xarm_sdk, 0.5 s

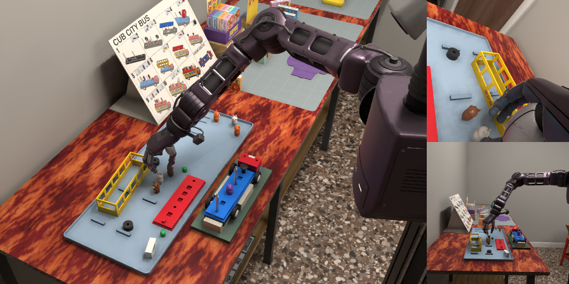R 559 -250 74, -1 0 -100, 94 34 -1, 26, tips 13 20 105, 20 59 106, 5 59 105, -8 34 55, -18 33 50. Base. Camera 332 675 987, 7 -75 -66, -100 -10 0
arm.set_servo_cartesian([558.9, -250.3, 73.7, -179.5, -0.4, 109.7])
arm.set_gripper_position(279)
arm.move_thumb(12.7, 19.6, 104.7)
arm.move_index(20.1, 58.6, 105.6)
arm.move_middle(5.4, 58.8, 105.0)
arm.move_ring(-8.0, 34.0, 55.3)
arm.move_little(-17.7, 32.7, 49.9)
base.move(0.0, 0.0, 0.0)

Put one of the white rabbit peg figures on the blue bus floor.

arm.set_servo_cartesian([567.9, -254.4, 64.6, -179.9, 0.1, 102.7])
arm.move_thumb(12.9, 19.7, 104.7)
arm.move_index(20.1, 58.4, 105.6)
arm.move_ring(-8.1, 33.3, 54.6)
arm.move_little(-17.2, 32.6, 49.2)
base.move(-0.1, 0.0, 0.0)
